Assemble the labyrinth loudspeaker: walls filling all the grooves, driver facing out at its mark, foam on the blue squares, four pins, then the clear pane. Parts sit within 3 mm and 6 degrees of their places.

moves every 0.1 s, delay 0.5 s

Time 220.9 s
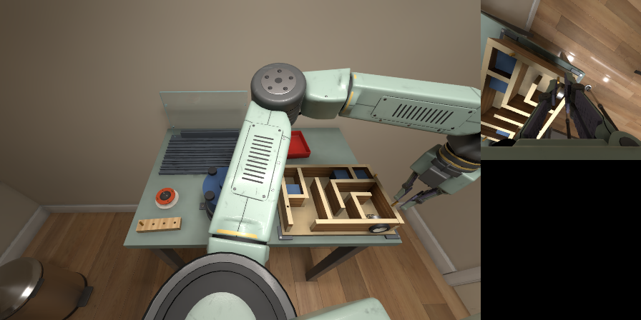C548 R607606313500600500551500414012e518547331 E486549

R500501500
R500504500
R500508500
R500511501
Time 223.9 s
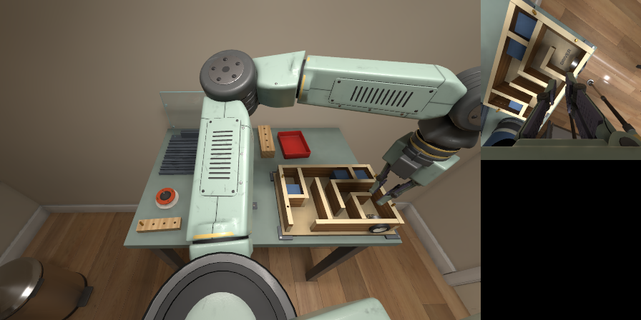C548 R576595311501600501552500415016e488542331 E486549

R440495497
R440496497
R440497497e441509459
R440498497e440501446
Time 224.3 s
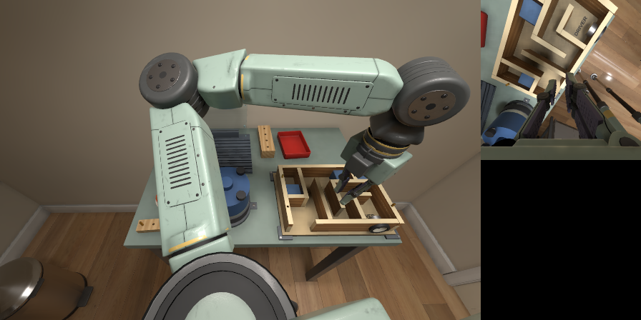C548 R556592309501600501552500415016e465545326 E486549

R441499497e444500439
R441500497e449501431
R440502497e454497420
R440503497e462497415
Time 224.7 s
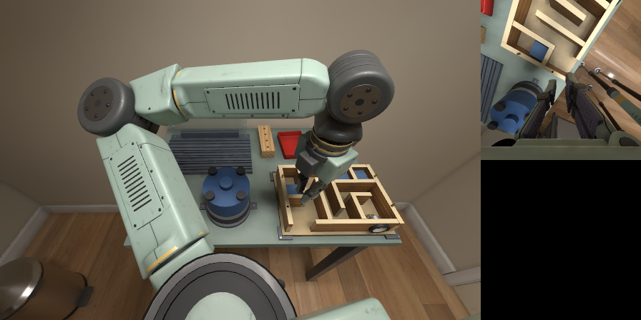C548 R532590308501600501552500415016e440550312 E486549

R440504498e471503418
R440506498e481503418
R442508498e491498419
R441510498e498499424
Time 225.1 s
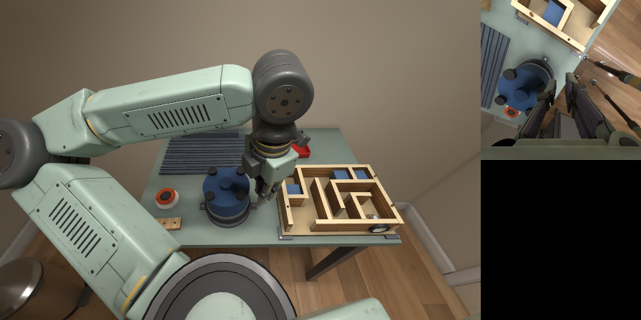C548 R508590306501600500552500415016e419551284 E486549

R443512498e503501435
R443514499e504508447
R444516499e507505453
R444520499e507509461
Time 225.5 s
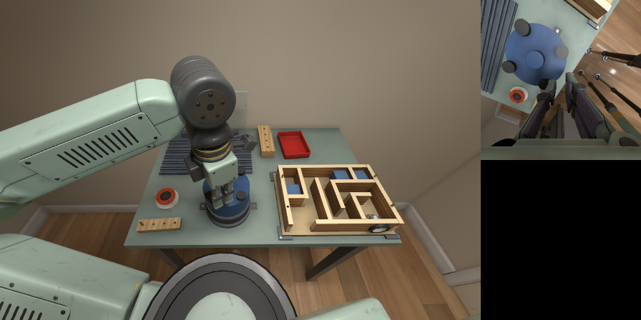C548 R484592305501600500552500415016e411552250 E486549

R445522499
R448526500
R454529500
R466531500
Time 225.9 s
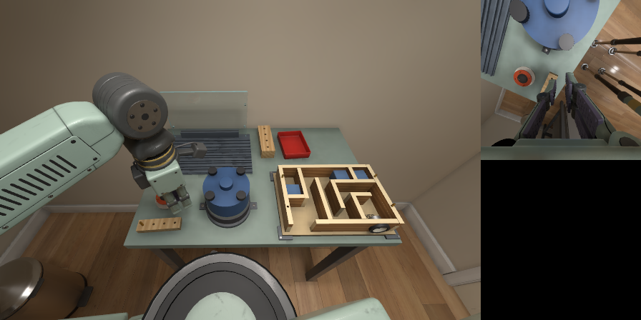C548 R460597304501600500552499414016e413554227 E486549

R477530500
R488524501
R495516501
hold
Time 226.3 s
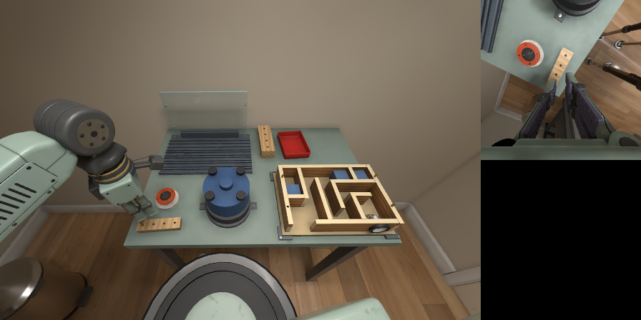C548 R437608303501600500552499415016e415563216 E486549

hold
hold
hold
hold
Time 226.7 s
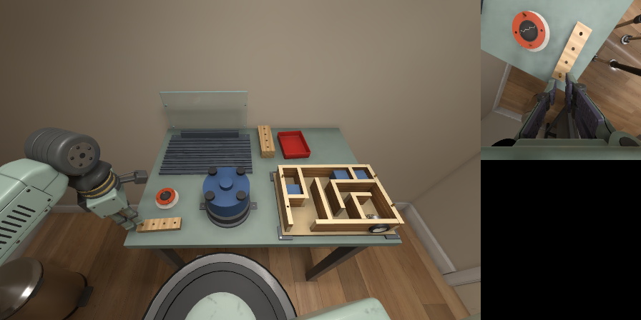C548 R430617302501600500552500415016e415568214 E486549

R500501500
hold
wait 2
R501502501500501500500
R501504501
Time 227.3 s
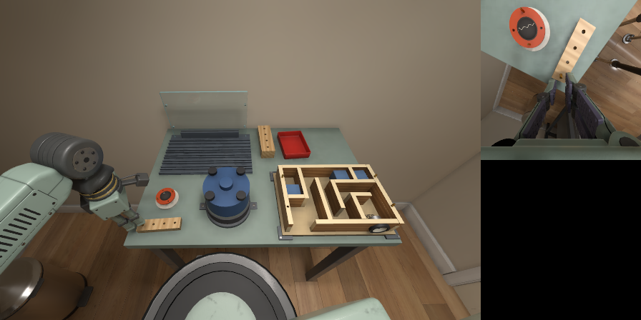C548 R430618302500600500552500415016e414569214 E486549

R501508500
R500511500
R500511500
R500509500
R500505500
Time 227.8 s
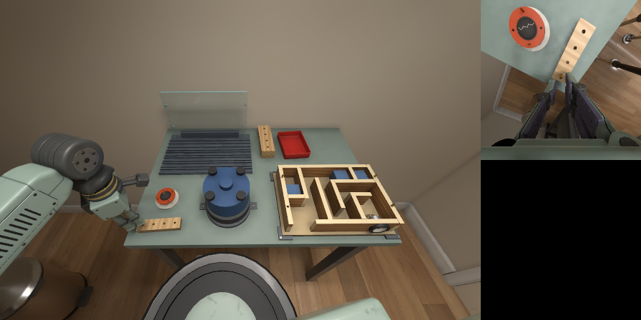C548 R431619303500600500551500414016e414569215 E486549

hold
hold
R500500500500500500484
hold
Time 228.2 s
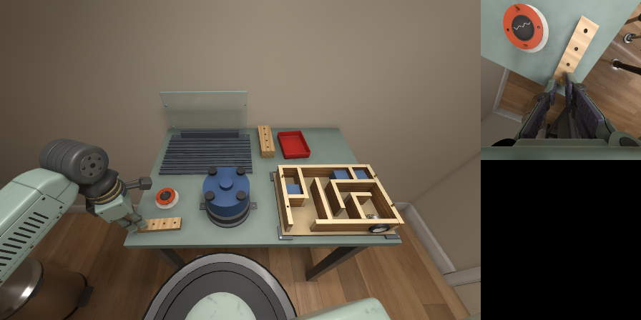C548 R431623303500600500551500414016e414571214 E486549

hold
hold
hold
hold
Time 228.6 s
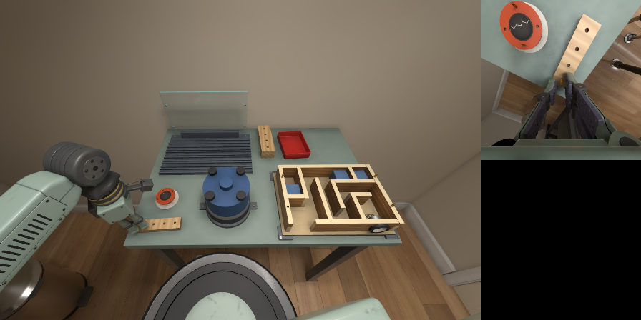C548 R431624303500600500551500414015e414571214 E486549

hold
hold
hold
hold
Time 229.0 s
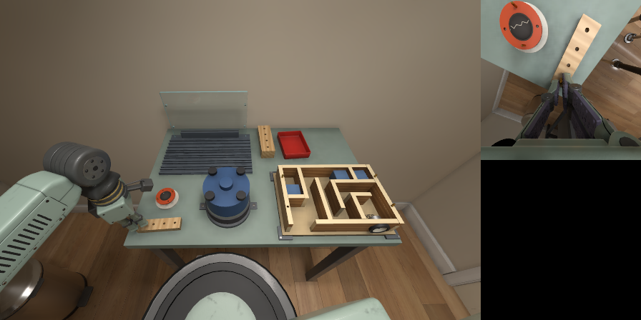C548 R431624303500600500551500414005e414571214 E486549

R500493500
R500485500
R500471500
R502461500
R512455501e504464504
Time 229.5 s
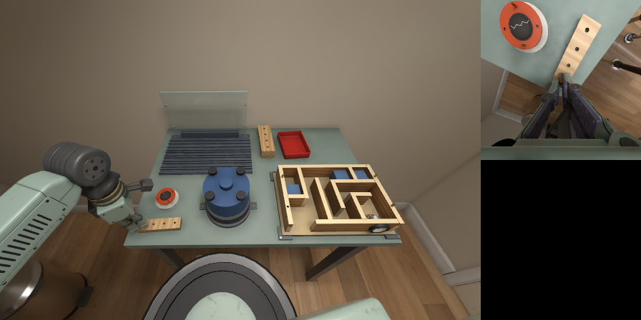C548 R431624303500600500551500414005e414571214 E486549

R525456501e507455505
R539461502e506458510
R548468503e504467517
R553476504e500477523
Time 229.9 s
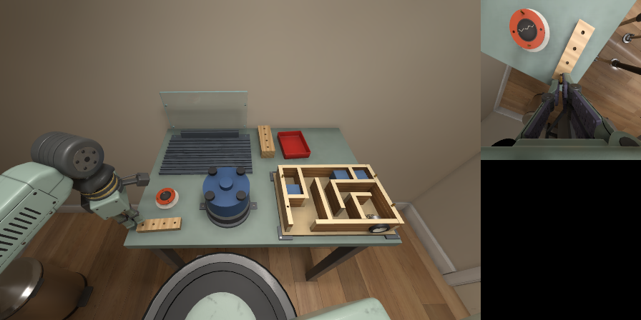C548 R431613303500600500551500414005e415566215 E486549

R556480504e498482530
R557483504
R559485504
R559489503e498487548
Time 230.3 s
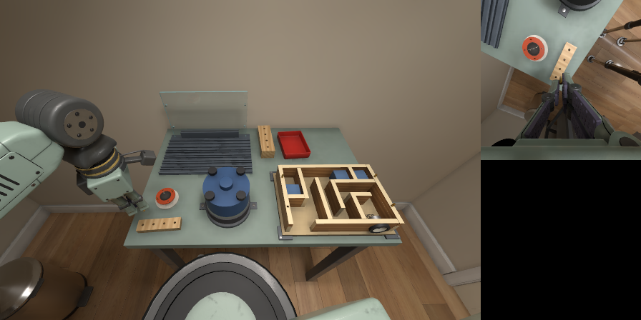C548 R445597304499600500551501414005e417549219 E486549

R559491504e497496559
R559495505e499501569
R560498505e505503577
R561501505e512504581
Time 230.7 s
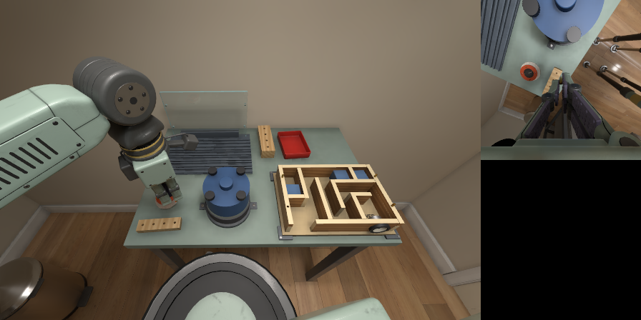C548 R468590306499600500551501414005e417539232 E486549

R559505505e522501579
R558510506e529505578
R558515506e536508576
R554521506e539514569
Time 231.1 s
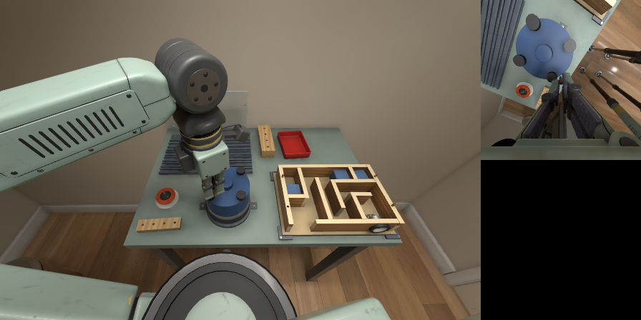C548 R492587308499600500551500414005e417538259 E486549

R550526505e540519562
R537529504e531524547
R525530503e522520531
R512524502
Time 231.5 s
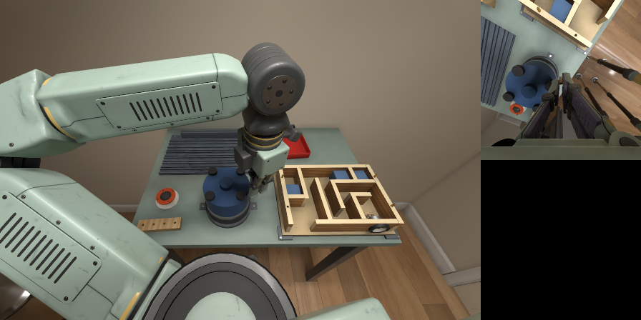C548 R519592310499600500551500414005e428539291 E486549

R504516501
R501507500
R500503500
hold
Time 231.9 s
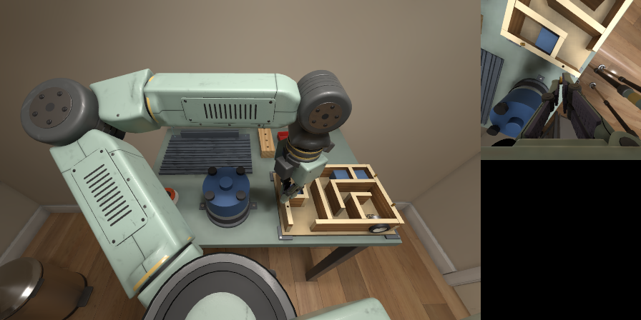C548 R531601312499600500551500414005e441546311 E486549

hold
hold
hold
hold
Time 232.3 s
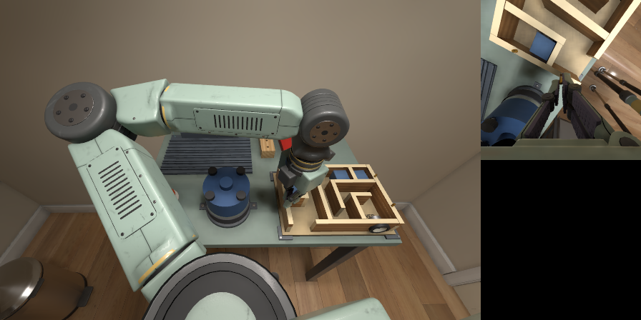C548 R533606312500600500551500414005e442548313 E486549

R500503500
R500506500
R500507500
R500506500
hold
R501502500
R501501499
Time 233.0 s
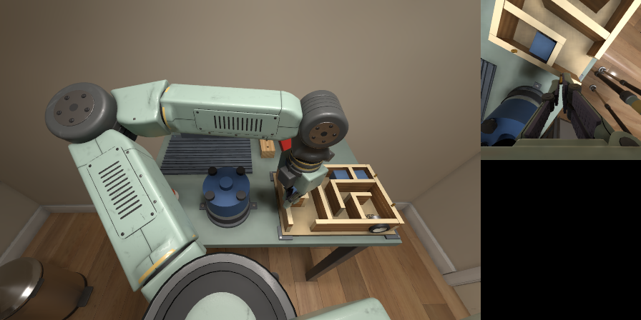C548 R533607312500600500551500414005e442548313 E486549

R501501499
R500501499
R500502500
R499503501
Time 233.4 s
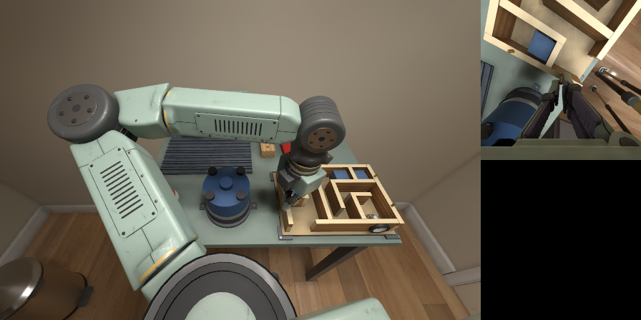C548 R533609312500600500551500414005e442549313 E486549

R500503501
R500503500
R500502500
hold
hold
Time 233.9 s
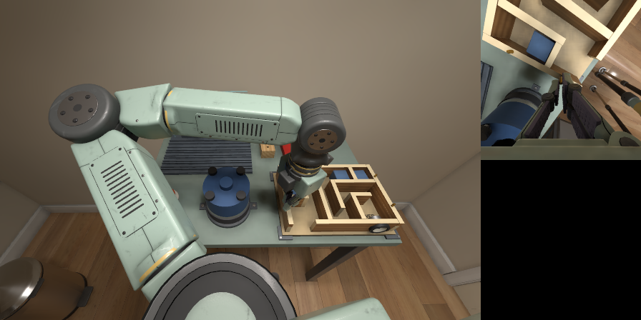C548 R533609312500600500551500414005e442549314 E486549

R500503500
R500505500
R500506500
R500506500
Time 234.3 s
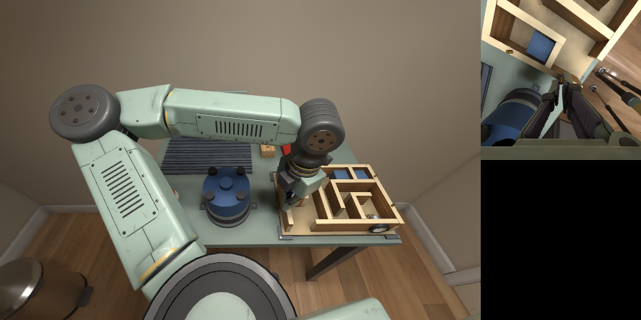C548 R533610312500600500551500414005e442549314 E486549

hold
R500505500500500500510
R500504500500500500506
hold
hold
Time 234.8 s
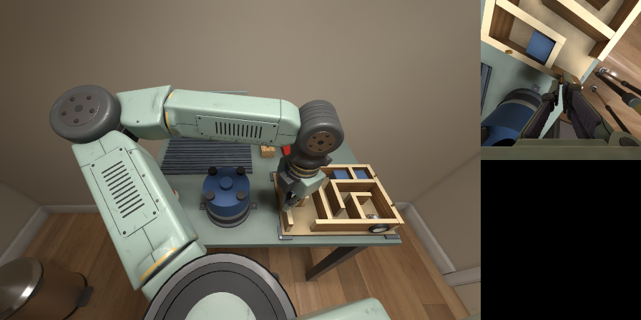C548 R533610312500600500551500414005e442549314 E486549

R500498500
R500492500
R500486500
R503486499
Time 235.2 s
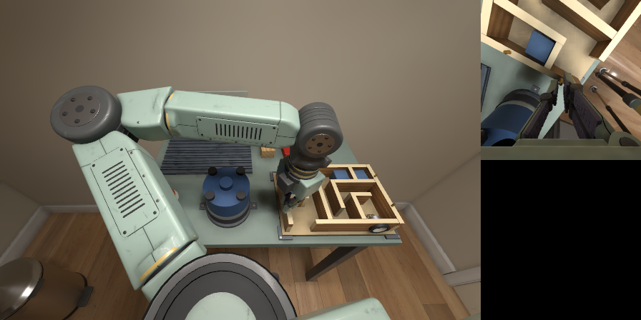C548 R533611312500600500551500414012e442549314 E486549

R506491498
R506496498
hold
hold
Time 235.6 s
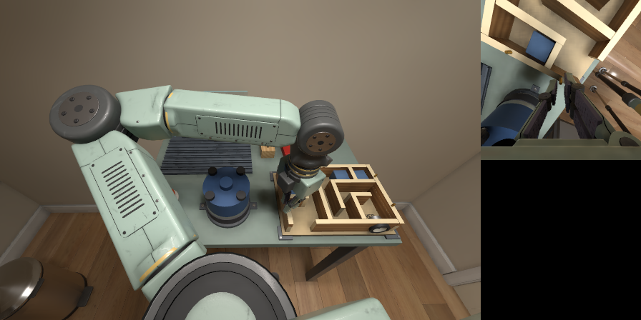C548 R533608312500600500551500414012e442548313 E486549

R500501500500500500488
hold
R500500500
hold
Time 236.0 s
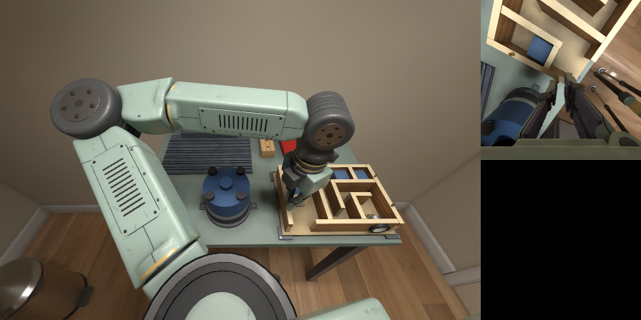C548 R535606312500600500551500414012e444547314 E486549

hold
R500504500
R500508500
R500510500
R500510500
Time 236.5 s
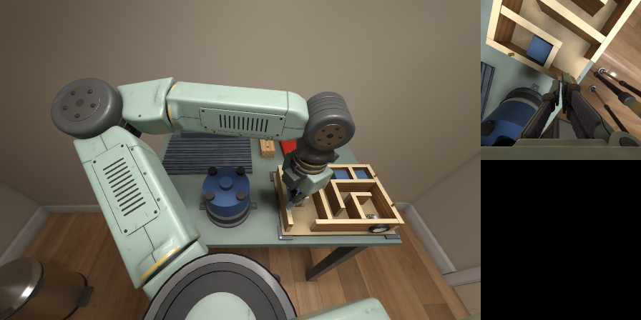C548 R535606312500600500551500414000e444547314 E486549

R499511500
R499515500
R500516500
R500516500499500500500
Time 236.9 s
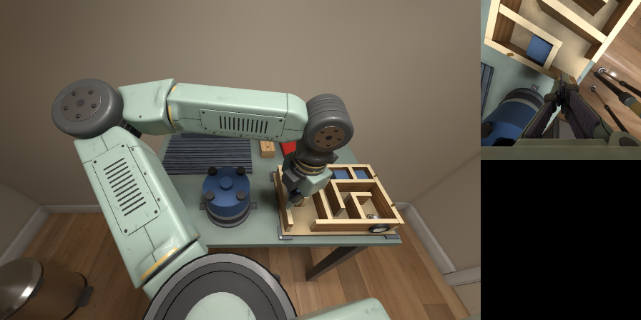C548 R535609312500600500551500414000e444547314 E486549

R499515500
R499517500
R499518500
hold
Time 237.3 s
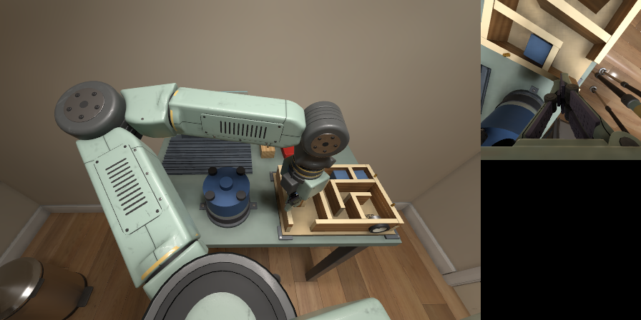C548 R535611312500600501551501414000e444549315 E486549

hold
R499511500
R499503500498499500522
R498488501498495500500
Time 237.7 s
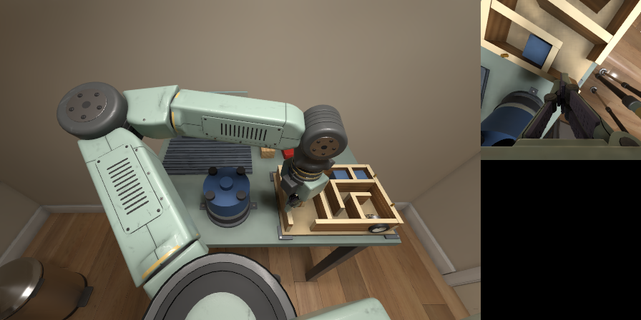C548 R535612312500600501551501414000e445549316 E486549

R496471504499490500500
R488459513500481500500e487484483
R478459522500474500500
R470465530500470500500
